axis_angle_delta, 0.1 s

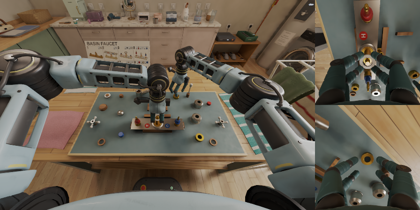R 606 -126 82, 0 0 -100, 68 -74 0, 39, tips 18 -28 131, 19 27 131, -19 28 131, -19 -28 131. L 398 -2 112, 0 0 -100, 100 -4 0, 14, tips 19 15 131, 19 -16 130, -19 -16 130, -19 16 130. Base. Head 0 51. Camera 131 -1 534, 63 0 -78, 0 -100 0

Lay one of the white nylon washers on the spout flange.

right gripper: 3.9; thumb: 0.0 0.1 0.0; index: 0.0 0.0 0.0; middle: 0.0 0.0 -0.1; ring: 0.0 0.0 0.0
left position: 0.0 0.0 -0.6; gripper: 0.0; thumb: -0.1 -0.4 -0.2; index: 0.1 0.5 -0.2; middle: 0.1 0.6 -0.2; ring: 0.1 -0.6 -0.1
base: 0.0 0.0 0.0
